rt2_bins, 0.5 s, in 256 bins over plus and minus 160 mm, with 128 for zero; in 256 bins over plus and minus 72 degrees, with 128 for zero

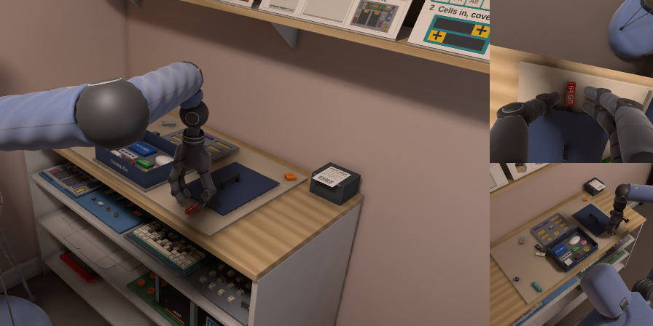R 610 -455 57, 0 0 -100, -34 94 0, 39, tips 0 -31 177, 15 30 178, -15 31 178. Base. Camera 12 -1432 782, 55 69 -47, 80 -59 7

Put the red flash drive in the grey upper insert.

0 129 128 113 128 128 129 210 128 132 128 128 125 128 128 125 128 128 128 128
